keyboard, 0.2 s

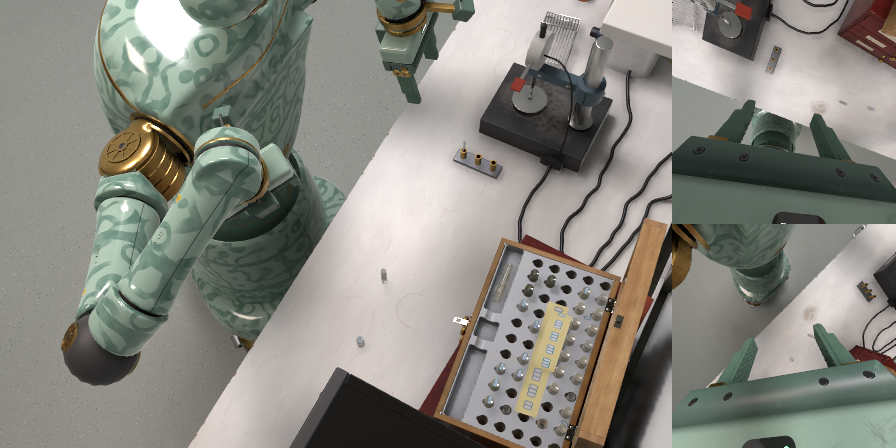R -198 983 551, 4 94 33, 86 -20 46, 77. L 34 993 755, 19 98 -4, -36 3 -93, 75. Camera 1301, -9 89 45, 100 10 0

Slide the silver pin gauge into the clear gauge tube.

R> d13 f27 s2 i4 e7 j1 x6 L> d5 f23 w4 k1 q2 l2 x7
